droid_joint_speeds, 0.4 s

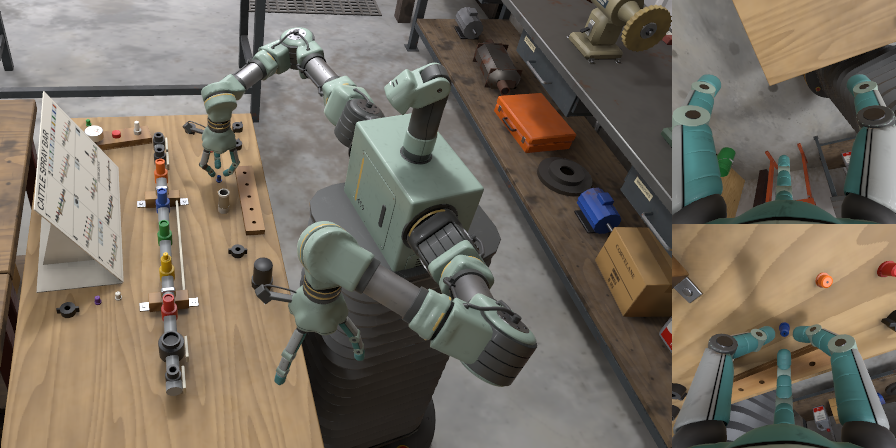R joints 106 92 -117 121 -126 96 -20, 311 -473 925, 0 0 -100, -94 -35 0, 25, tips 0 -21 147, 18 10 147, -18 10 147. L joints 143 58 -115 110 -103 126 -85, 380 326 1215, 0 0 -100, 0 -100 0, 142, tips 0 82 147, 71 -41 147, -71 -41 147. Torso joints 398. Base. Camera 709 892 2154, -36 -61 -70, -91 39 13

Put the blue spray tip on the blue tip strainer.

[0.00, -0.01, 0.00, 0.01, 0.00, 0.00, 0.02, 0.82, 0.000, 0.000, 0.000, 0.000, 0.000, 0.000, 0.000, 0.000, 0.000, 0.00, 0.00, 0.00, 0.00, 0.00, 0.00, 0.00, 0.00, 0.000, 0.000, 0.000, 0.000, 0.000, 0.000, 0.000, 0.000, 0.000, 0.000, 0.000, 0.000, 0.000]
